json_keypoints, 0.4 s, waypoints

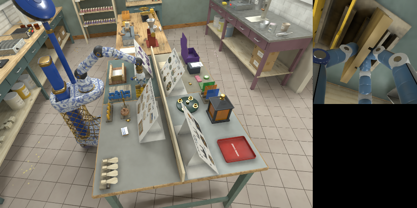R 569 -220 53, 0 1 -100, 21 98 1, 7, tips 0 -19 147, 5 4 146, -7 5 146. Base. Camera 295 -1551 1095, 21 69 -70, 94 -34 -6
{"arm": {"points": [569.1, -220.4, 173.4, 566.4, -233.0, 53.3, 572.1, -206.4, 53.4], "thumb": [0.0, -19.2, 146.9], "index": [5.1, 4.5, 146.1], "middle": [-7.5, 4.7, 145.8]}, "base": [0.0, 0.0, 0.000]}

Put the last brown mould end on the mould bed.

{"arm": {"points": [568.8, -219.6, 184.1, 566.9, -228.6, 64.1, 571.1, -209.1, 64.2], "thumb": [0.0, -2.2, 138.4], "index": [-10.1, -6.7, 134.9], "middle": [10.0, -5.5, 134.5]}}
